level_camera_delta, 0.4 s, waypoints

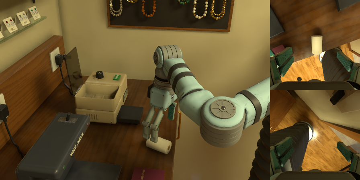R 721 372 1082, 0 100 0, 82 0 57, 120. L 74 512 707, -5 100 -1, 54 3 84, 120. Camera 598, 0 47 88, 100 1 0

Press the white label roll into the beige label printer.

R500500500500500500501 L500503501500500500460
